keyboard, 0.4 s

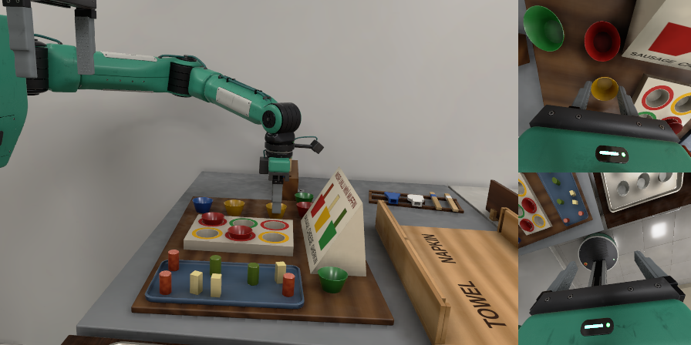R -246 20 566, 0 100 0, -18 0 -98, 110. L 55 342 1024, 0 100 -1, -1 -1 -100, 49. Base. Camera 386, 1 25 97, 100 -4 0

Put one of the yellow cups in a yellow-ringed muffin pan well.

L> a1 r43 s19 x2
